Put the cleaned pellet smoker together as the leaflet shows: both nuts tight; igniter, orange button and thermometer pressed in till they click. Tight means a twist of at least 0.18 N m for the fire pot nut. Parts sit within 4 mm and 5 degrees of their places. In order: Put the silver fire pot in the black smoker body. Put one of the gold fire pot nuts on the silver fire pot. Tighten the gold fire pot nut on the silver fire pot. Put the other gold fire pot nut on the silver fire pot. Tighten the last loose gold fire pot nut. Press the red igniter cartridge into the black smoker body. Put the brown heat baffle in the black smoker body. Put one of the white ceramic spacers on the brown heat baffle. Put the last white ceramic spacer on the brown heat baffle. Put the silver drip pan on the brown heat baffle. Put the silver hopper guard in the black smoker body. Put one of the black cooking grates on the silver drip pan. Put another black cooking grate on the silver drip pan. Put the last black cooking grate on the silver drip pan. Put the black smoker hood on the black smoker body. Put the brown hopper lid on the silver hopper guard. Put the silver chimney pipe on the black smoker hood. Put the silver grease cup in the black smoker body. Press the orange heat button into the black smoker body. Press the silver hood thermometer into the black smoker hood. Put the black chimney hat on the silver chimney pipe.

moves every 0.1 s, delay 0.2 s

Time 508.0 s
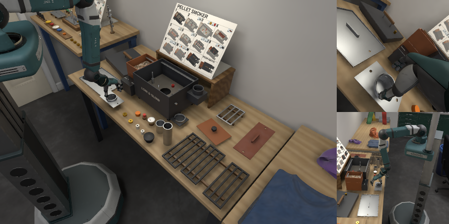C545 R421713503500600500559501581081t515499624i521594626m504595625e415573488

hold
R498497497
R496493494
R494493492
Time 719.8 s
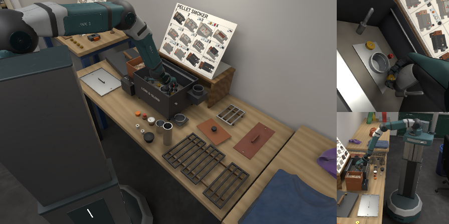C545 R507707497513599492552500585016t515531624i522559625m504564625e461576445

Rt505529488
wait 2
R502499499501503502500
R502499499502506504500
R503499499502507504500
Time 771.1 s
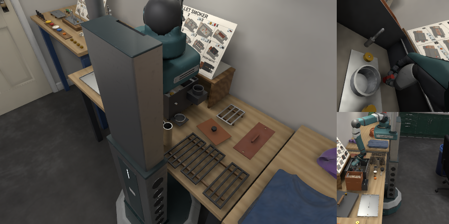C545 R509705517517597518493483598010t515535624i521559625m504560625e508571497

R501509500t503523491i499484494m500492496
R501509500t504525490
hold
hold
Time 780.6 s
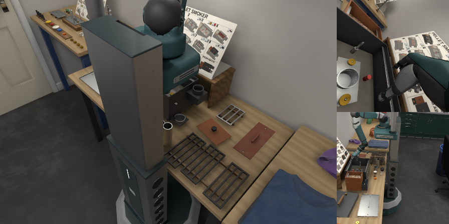C545 R518673508526594522492480598056t515497625i515593627m506543574e517543493

R541477473501508491500t500506501i500501500
R543481471501510492500t500501500i500504498
R544487470502511492500i500502499
R543493469503512491500
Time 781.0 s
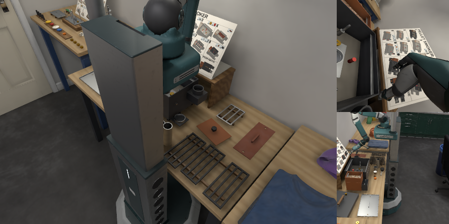C545 R532663499540589522497478597054t515501625i515596627m506543574e527539488

R542499468505513491500
R541503467506514490500
R538508467507514489500i500504498
R536512467507514488500t500506501i500503500
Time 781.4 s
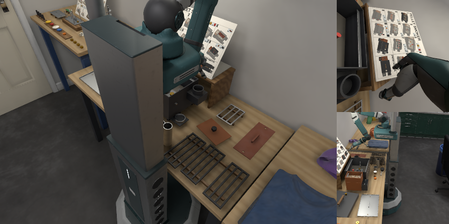C545 R551660486554582517511472595053t515501624i515593627m506543574e545543480

R536516468506514489500t500516500i500492501m500500497
R537520469505514490500t500499500i500503498m500500501
R538525472504514493500i500503498m500500501
R539528475502513496500i500505498
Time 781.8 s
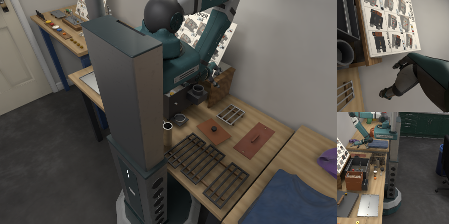C545 R569665470571570511527459587043t515509625i515591627m506543573e564564466

R539531479499512500500i500500499
R538533481497511505500
R538533482495510509500
R538532481494509511500
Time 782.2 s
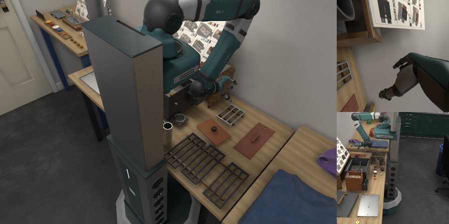C545 R584676460575566500539456581053t515501625i515594625m506543574e571572455

R537531478493509512500
R535530474492509513500
R533530471492508514500
R531530470492508514500
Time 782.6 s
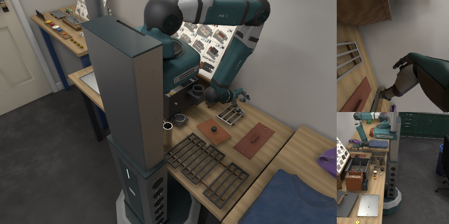C545 R602693449561577482558472577053t515501624i515593625m506543574e578572441

R527530470493507514500
R522528473494506512500
R515524480496504509500
R508519488498502505500
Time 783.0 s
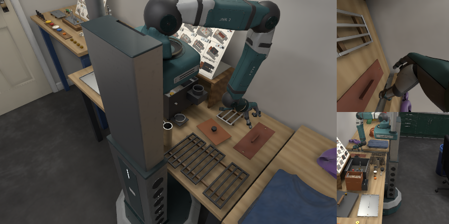C545 R613705438544584469568491572053t515501624i515593625m506543574e580573433

R504511494499501502500
hold
hold
hold
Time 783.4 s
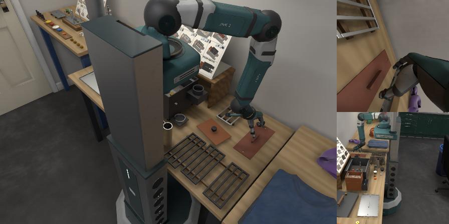C545 R617714431536586464572500570053t515501624i515593625m506543574e581578428

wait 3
R498510499
R496519499
R497521499
R499520499
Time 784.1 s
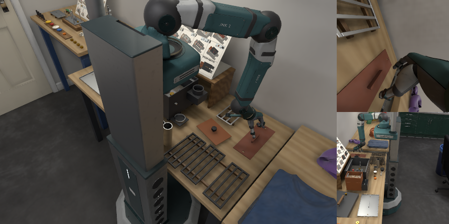C545 R617715431535586464572500570053t515501624i515593625m506543574e580580428

R499517500
R499513500
R499507500
R500502500
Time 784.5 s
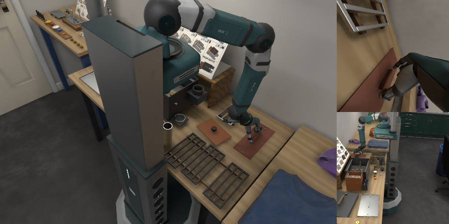C545 R616725431535586464572500570053t515501624i515593625m506543574e578590427

hold
hold
Rt500505500i500494500
hold
Ri500494500
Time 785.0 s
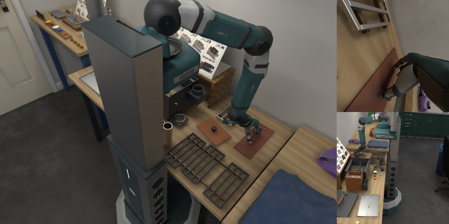C545 R616726431535586464572500570053t515501624i515593625m506543574e578590427

Rt500504500i500494500
Rt500504500i500499500
Rt500510500i501489500m500500499
Rt501522499i502477499m500500497
Rt502531496i503468495
Rm500500497
Rt501532495i502468494m500500497
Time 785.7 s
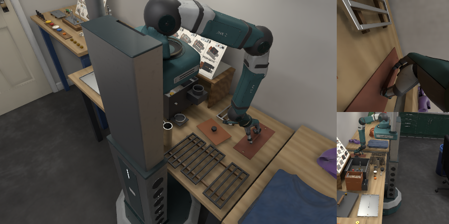C545 R616726431535586464572500570043t516507625i515585625m506543572e578590427

R500496500m500500497
R500489500501501500500m500500497
R501481500
R501477500m500500497
R500477500
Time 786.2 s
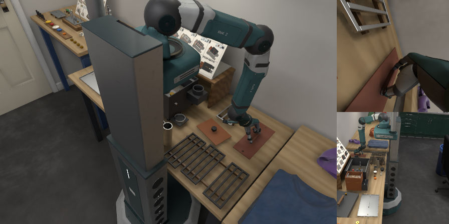C545 R616724431535586464572500569043t516507625i514585625m506543569e578589427

R500480500m500500497
R500487500
R500494499
Rm500501498
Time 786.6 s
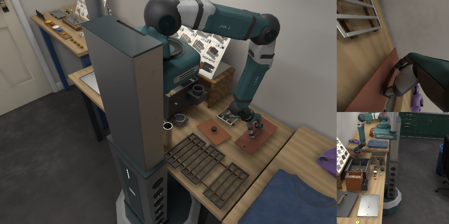C545 R616715431535587464572499569043t516507625i514585625m506543566e580580428

hold
hold
hold
hold
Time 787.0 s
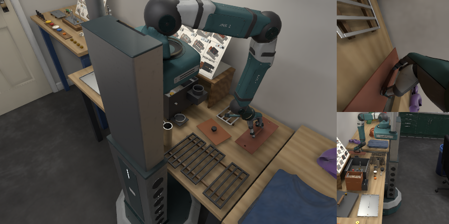C545 R616714431535587464572499569043t516507625i514585625m506544563e581579427

hold
R500496500
R500489500e500489500
R499481500e500481500
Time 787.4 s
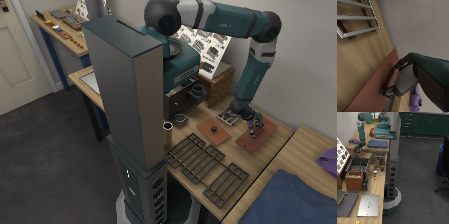C545 R616714431535587464572499569043t516507625i514585625m506544563e581578427

R499476500e500476500
R499474500e501474500
R500475500e501475500
R499481500t499532495i504468495m500501500e500481500
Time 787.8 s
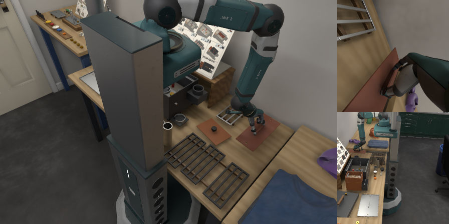C545 R616707431535587464572499569043t516507625i514585625m506544563e581572428

R500489500e499489500
hold
hold
hold
